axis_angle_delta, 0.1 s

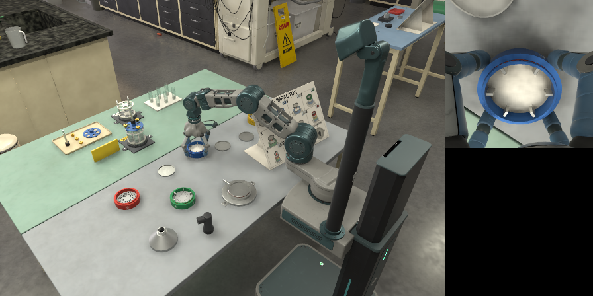R 700 152 24, 0 0 -100, 0 100 0, 103, tips 0 -61 157, 61 0 157, 0 62 157, -60 0 158. Base. Camera -385 1005 1063, 58 -55 -61, -70 -71 -2

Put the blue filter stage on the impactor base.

position: 0.0 0.0 0.0; gripper: 8.4; thumb: 0.0 3.3 -0.7; index: -4.9 0.0 -1.4; middle: 0.0 -4.9 -1.4; ring: 4.9 0.0 -1.4
base: 0.0 0.0 0.0
